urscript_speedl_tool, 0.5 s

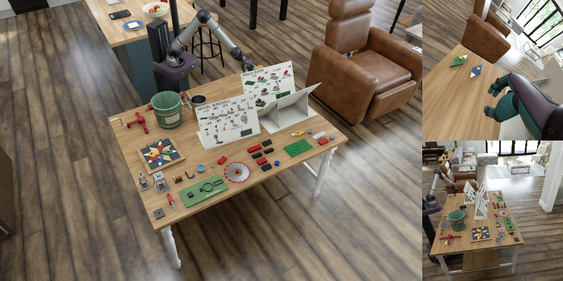R 216 1417 2114, -1 100 0, 95 1 30, 30, tips 15 24 125, 23 69 125, 6 69 126, -10 41 66, -22 39 59. Base. Camera 1556, -4 72 69, 100 5 0

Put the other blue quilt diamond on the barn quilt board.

speedl(in_tool([0.087, 0.191, 0.084, 0.00, 0.00, 0.00]), a=5)
rq_move(175)
set_thumb([0.000, 0.000, 0.000])
set_index([0.000, 0.000, 0.000])
set_middle([0.000, 0.000, 0.000])
set_ring([0.000, 0.000, 0.000])
set_little([0.000, 0.000, 0.000])
set_base([0.000, 0.000, 0.000])
